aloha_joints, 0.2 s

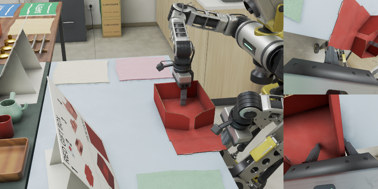R joints 105 7 -102 93 -75 80 -97, 392 37 19, 0 -1 -100, 0 -100 1, 70. L joints 104 96 -98 107 -63 88 -161, 336 390 47, 5 -46 -89, 11 -88 46, 0. Torso joints 230. Base. Camera 753 1302 739, -14 -87 -48, -99 16 -1
[1.819, 1.669, -1.703, 1.862, -1.108, 1.539, -2.807, 0.00, 1.829, 0.125, -1.782, 1.624, -1.317, 1.399, -1.698, 0.64, 0.230, 0.000, 0.000, 0.000]

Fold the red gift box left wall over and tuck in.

[1.788, 1.663, -1.733, 1.808, -1.078, 1.535, -2.949, 0.00, 1.829, 0.126, -1.782, 1.624, -1.317, 1.398, -1.697, 0.64, 0.230, 0.000, 0.000, 0.000]
